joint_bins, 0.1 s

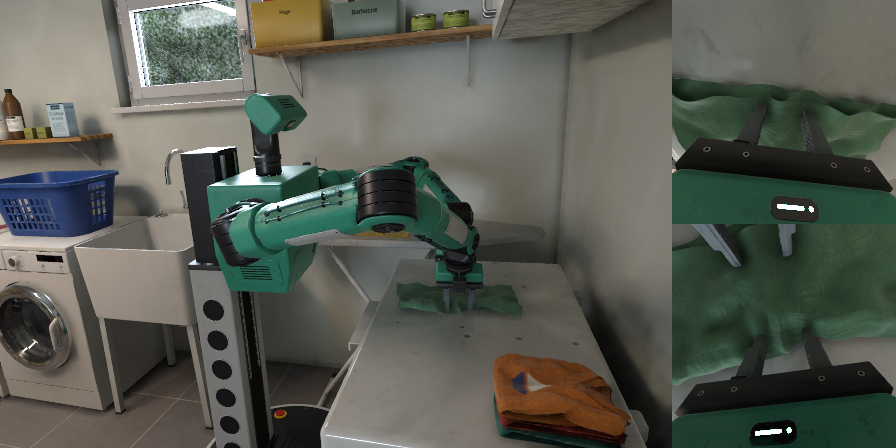R joints 109 24 -122 103 -70 48 -23, 556 -28 16, 1 28 -96, 100 -1 0, 47. L joints 94 36 -102 107 96 -66 -21, 548 80 16, 0 -25 -97, 100 0 0, 47. Torso joints 555. Base. Camera 535 -1165 551, -24 93 -26, 97 24 -6

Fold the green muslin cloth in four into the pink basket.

127 128 129 127 129 128 127 93 128 129 128 129 127 129 128 91 128 128 128 128
